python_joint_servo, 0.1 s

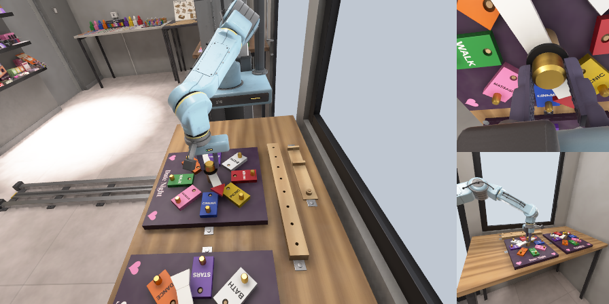R joints -14 65 -45 66 23 77 123, 710 -71 64, 0 0 -100, -7 100 0, 29. Torso joints 511. Base. Camera 1169 35 471, -78 -6 -62, 1 99 -10
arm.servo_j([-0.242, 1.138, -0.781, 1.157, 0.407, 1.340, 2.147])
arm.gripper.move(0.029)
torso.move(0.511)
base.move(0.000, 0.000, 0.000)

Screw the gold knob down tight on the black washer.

arm.servo_j([-0.232, 1.136, -0.768, 1.149, 0.395, 1.338, 2.107])
arm.gripper.move(0.044)
